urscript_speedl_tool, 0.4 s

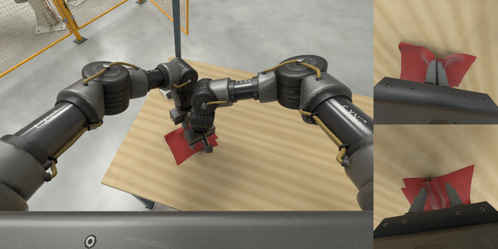R 46 689 338, -2 100 3, -87 0 -50, 47. L -7 690 426, 2 100 -2, 86 0 50, 3. Base. Head 0 58. Camera 746, 0 85 53, 100 0 0

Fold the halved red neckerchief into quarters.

speedl(in_tool([-0.002, -0.001, 0.030, 0.00, 0.00, 0.00]), a=5) # right
rq_move(125) # right
speedl(in_tool([0.000, 0.000, 0.005, 0.00, 0.00, 0.00]), a=5) # left
rq_move(242) # left
set_base([0.000, 0.000, 0.000])
set_head([0.00, 0.00])
